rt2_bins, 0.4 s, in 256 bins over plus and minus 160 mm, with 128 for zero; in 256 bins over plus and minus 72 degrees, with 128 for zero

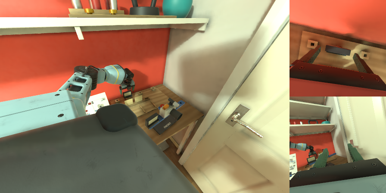R 386 -176 262, 63 69 36, 74 -67 -1, 62. L 442 729 100, 5 33 -94, 99 -16 0, 104. Base. Head 51 39. Camera 112 67 616, 49 61 -63, 78 -63 0

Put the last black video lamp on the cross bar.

0 128 128 128 128 128 128 111 129 131 119 128 128 128 13 128 128 128 128 128
